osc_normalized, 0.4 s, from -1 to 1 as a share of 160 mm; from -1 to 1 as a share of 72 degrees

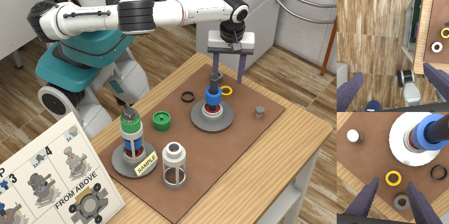R 487 -5 73, 0 -1 -100, -93 -38 0, 60. L 430 220 242, 0 0 -100, 0 -100 0, 128. Base. Camera 864 -1067 1191, -32 58 -75, 89 46 -2

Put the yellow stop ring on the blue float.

[-0.001, 0.003, -0.169, 0.000, 0.000, 0.000, 0.06, 0.000, 0.000, 0.000, 0.000, 0.000, 0.000, -1.00, 0.000, 0.000, 0.000]
